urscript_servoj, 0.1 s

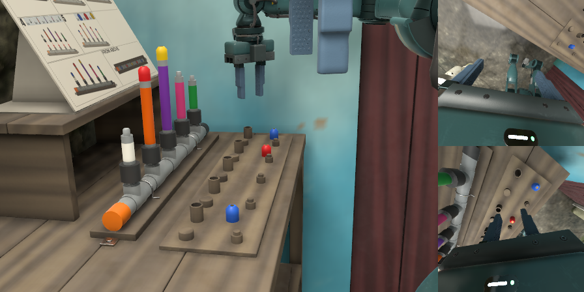R joints 110 91 -106 99 -90 94 -111, 362 -520 143, 0 0 -100, -88 -48 0, 41. L joints 128 54 -98 112 -60 102 -120, 368 224 321, 0 0 -100, 0 -100 0, 110. Torso joints 359. Base. Camera 453 629 365, -1 -96 -29, -100 2 -4
servoj([1.9209, 1.5961, -1.8573, 1.7255, -1.5679, 1.6332, -1.9405]) # right
rq_move(161) # right
servoj([2.2392, 0.9420, -1.7132, 1.9616, -1.0533, 1.7879, -2.0916]) # left
rq_move(0) # left
set_torso([0.359])
set_base([0.000, 0.000, 0.0000])

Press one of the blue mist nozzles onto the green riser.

servoj([1.9026, 1.6965, -1.9203, 1.7323, -1.6134, 1.5575, -2.0273]) # right
set_base([0.000, 0.000, -0.0003])
